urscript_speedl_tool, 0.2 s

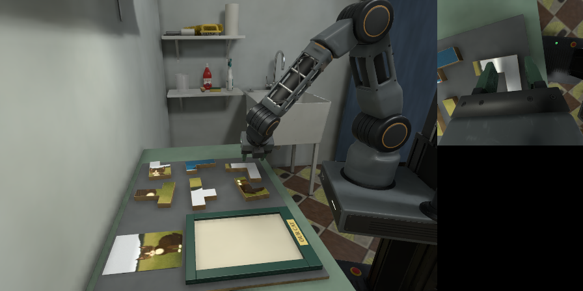R 113 347 732, -3 83 56, 100 0 5, 52. Camera 417, 0 39 92, 100 1 0

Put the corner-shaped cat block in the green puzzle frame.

speedl(in_tool([-0.081, -0.005, -0.046, 0.01, -0.03, 0.01]), a=5)
rq_move(115)
